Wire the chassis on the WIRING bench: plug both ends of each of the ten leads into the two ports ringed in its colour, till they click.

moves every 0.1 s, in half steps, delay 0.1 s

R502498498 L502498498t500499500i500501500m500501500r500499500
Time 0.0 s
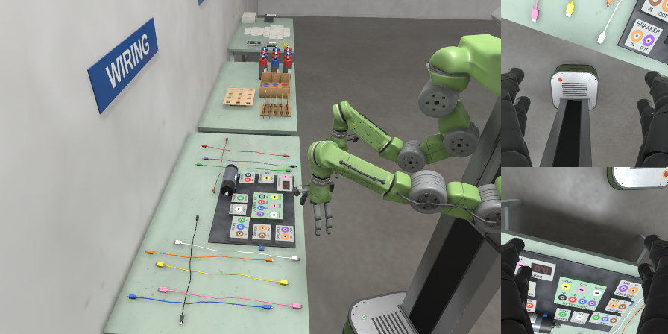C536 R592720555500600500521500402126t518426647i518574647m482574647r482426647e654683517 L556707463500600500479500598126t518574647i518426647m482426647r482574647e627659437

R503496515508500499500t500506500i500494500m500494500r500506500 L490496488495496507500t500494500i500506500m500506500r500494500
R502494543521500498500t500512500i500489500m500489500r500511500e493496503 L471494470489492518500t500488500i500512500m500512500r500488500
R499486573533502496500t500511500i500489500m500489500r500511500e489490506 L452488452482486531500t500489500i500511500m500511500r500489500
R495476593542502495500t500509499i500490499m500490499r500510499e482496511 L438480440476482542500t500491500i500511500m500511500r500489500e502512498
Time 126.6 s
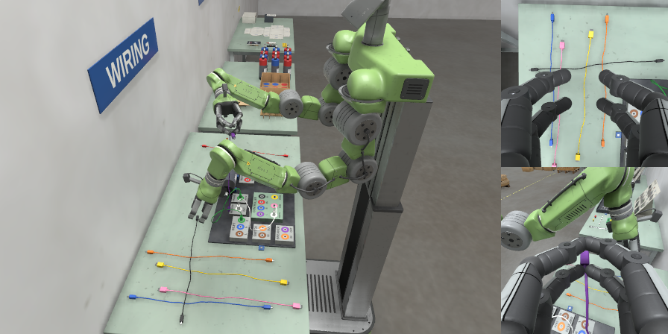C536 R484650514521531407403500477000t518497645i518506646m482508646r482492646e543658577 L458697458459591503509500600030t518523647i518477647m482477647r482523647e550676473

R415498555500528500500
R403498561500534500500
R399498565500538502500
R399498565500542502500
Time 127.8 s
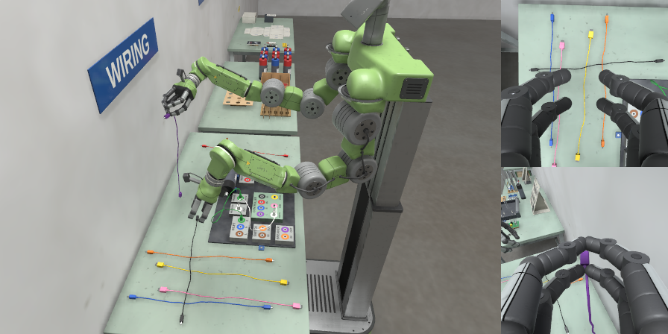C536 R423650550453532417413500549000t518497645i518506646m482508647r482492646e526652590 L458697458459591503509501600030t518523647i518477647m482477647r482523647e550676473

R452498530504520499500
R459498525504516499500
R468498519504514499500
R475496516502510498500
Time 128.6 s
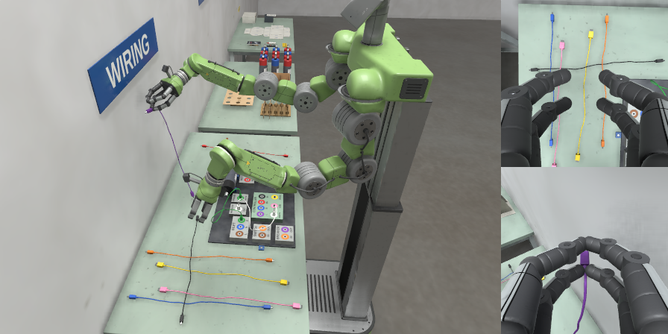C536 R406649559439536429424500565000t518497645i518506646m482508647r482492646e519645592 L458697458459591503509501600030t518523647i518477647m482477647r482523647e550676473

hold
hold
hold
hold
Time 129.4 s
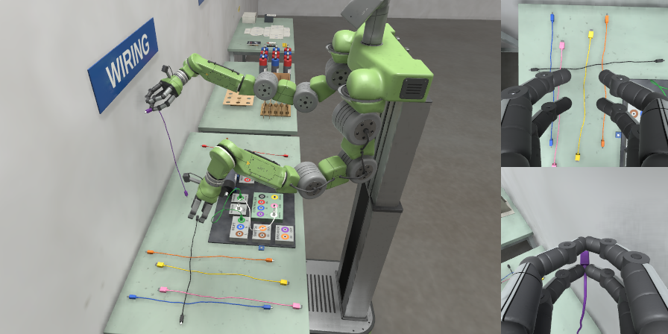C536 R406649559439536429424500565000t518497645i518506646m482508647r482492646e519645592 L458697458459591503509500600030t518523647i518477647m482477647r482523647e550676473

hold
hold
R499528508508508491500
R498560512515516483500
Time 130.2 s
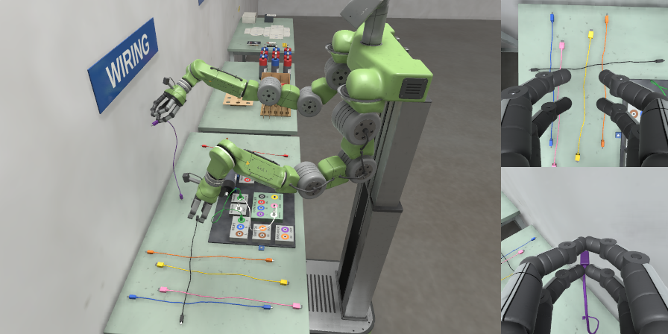C536 R409663560438552440431500572000t518497645i518506646m482508647r482492646e525650587 L458698459459591503509501600030t518523647i518477647m482477647r482523647e550676473

R614552464522486478500
R614546466518480481500
R616548466513472486500
R616548466510466490500
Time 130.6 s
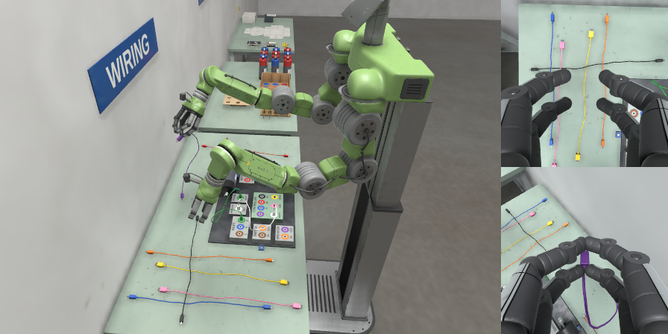C536 R435678552453572449426500567000t518497645i518506646m482508647r482492646e538657582 L458697458459591503509500600030t518523647i518477647m482477647r482523647e550676473

R614554468510464492500
R612556468510462492500
R610562467512462492500
R606566467516462491500
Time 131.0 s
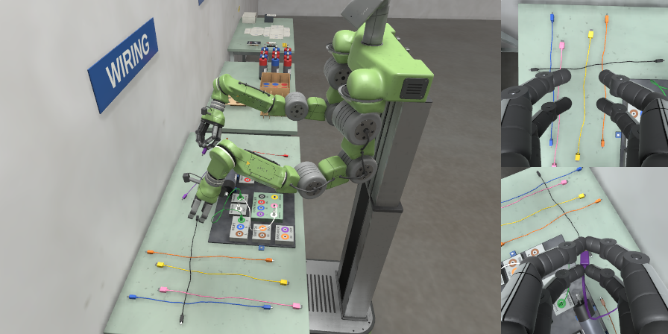C536 R459690545470578445412500547000t518497645i518506646m482508647r482492646e552663580 L458697458459591503509500600030t518523647i518477647m482477647r482523647e550676473

R602574468522462490500
R598578467530464489500
R593582468538466491500
R587584469544466492500
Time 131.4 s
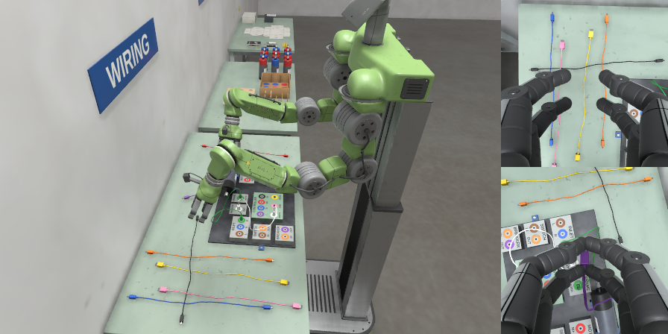C536 R481705538489588454403500523000t518497645i518506646m482508647r482492646e563667577 L458697458459591503509500600030t518523647i518477647m482477647r482523647e550676473

R578580472548466495500
R574576473549466497500
R569572476549468499500
R567570478548470503500
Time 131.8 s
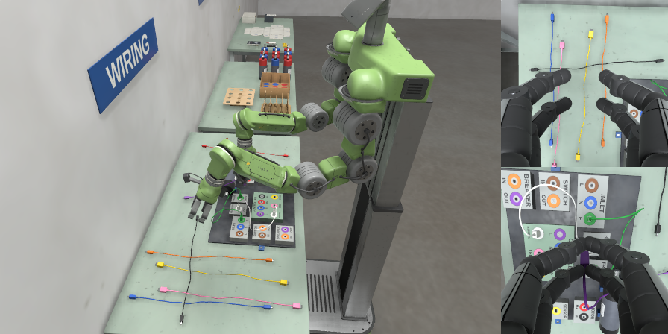C536 R498723532500599485400500498000t518497645i518506646m482508646r482492646e569671571 L458697458459591503509500600030t518523647i518477647m482477647r482523647e550676473

R565568479548470507500
R560564483545472508500
R545546488533478508500
R527528495519486506500
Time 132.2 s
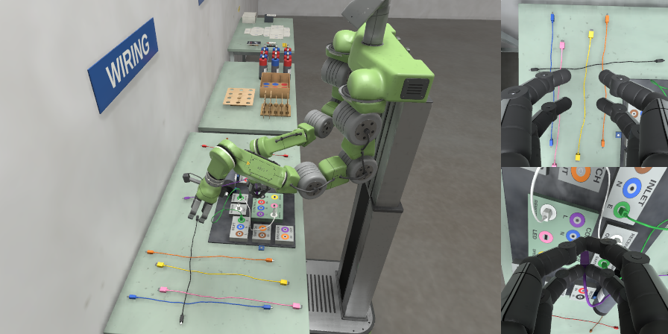C536 R511738529495598521403500477000t518497645i518506646m482508646r482492646e573676565 L458697458459591503509500600030t518523647i518477647m482477647r482523647e550676473

R514512499510494502500
hold
hold
hold
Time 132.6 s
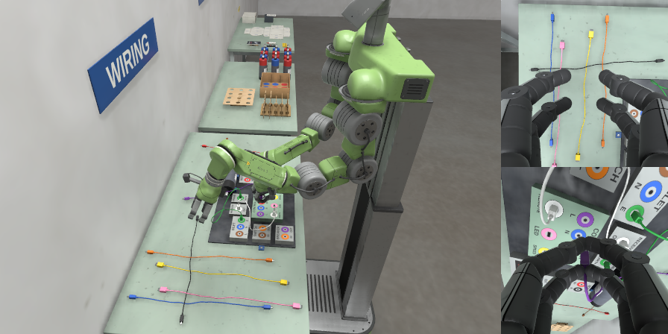C536 R514742528491595530404501470000t518497645i518506646m482508646r482492646e574678563 L458697458459591503509500600030t518523647i518477647m482477647r482523647e550676473

hold
hold
R502500502
hold
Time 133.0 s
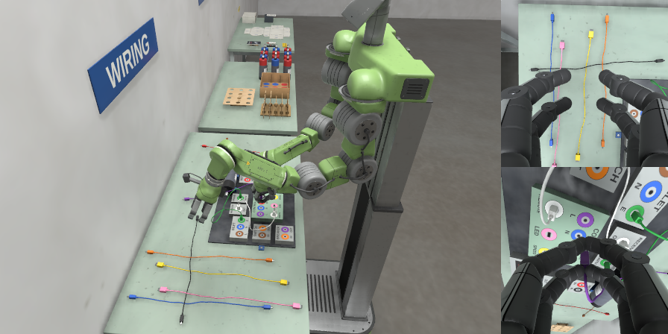C536 R514742528492595530404501471000t518497645i518506646m482508646r482492646e574678564 L458697458459591503509500600030t518523647i518477647m482477647r482523647e550676473

hold
R502500502
hold
hold
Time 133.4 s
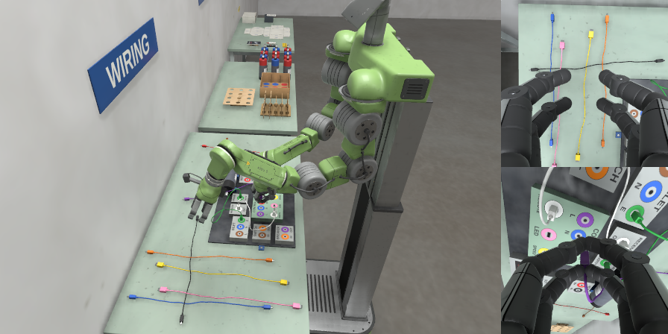C536 R514742528492595530404501471000t518497645i518506646m482508646r482492646e574678564 L458697458459591503509500600030t518523647i518477647m482477647r482523647e550676473

R503538496500500502500
R503576494497500504500
R503576496
R500554498
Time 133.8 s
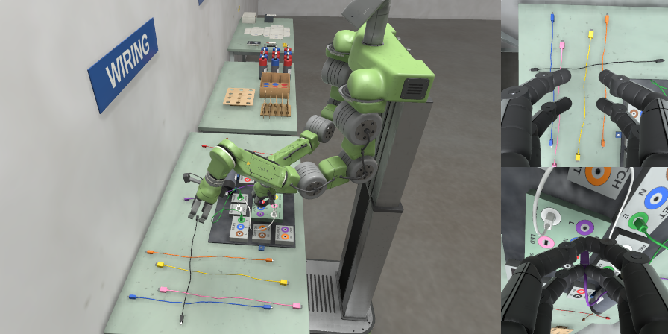C536 R514750527491595530404500471000t518497645i518506646m482508646r482492646e574681563 L458697458459591503509500600030t518523647i518477647m482477647r482523647e550676473

R502538500
R504524501
R504518503
R502514502
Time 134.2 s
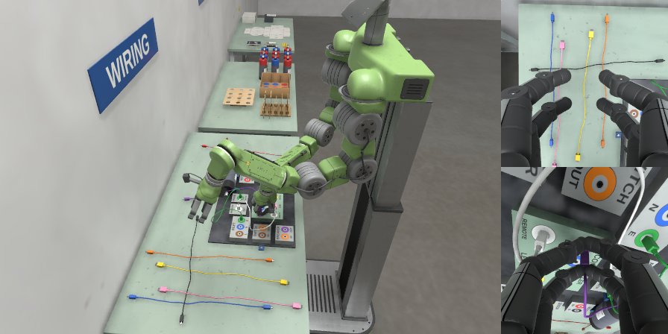C536 R514759527490595529404499471000t518497645i518506646m482508646r482492646e574684562 L458698458459591503509500600030t518523647i518477647m482477647r482523647e550676473

R504512503500500500500
R504508503
R504508503
hold
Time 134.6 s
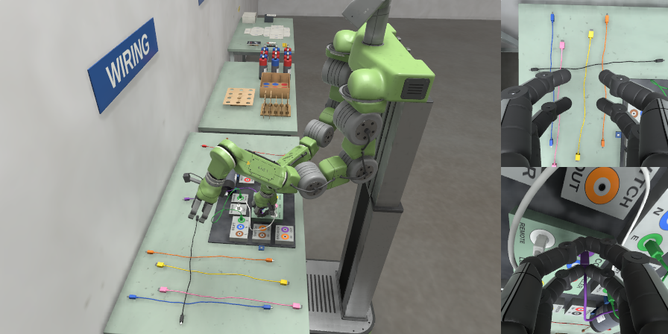C536 R514761527490595529404499471000t518497645i518506646m482508646r482492646e573685562 L458697458459591503509500600030t518523647i518477647m482477647r482523647e550676473

hold
R503510505
R503514505
R503518507m500449451
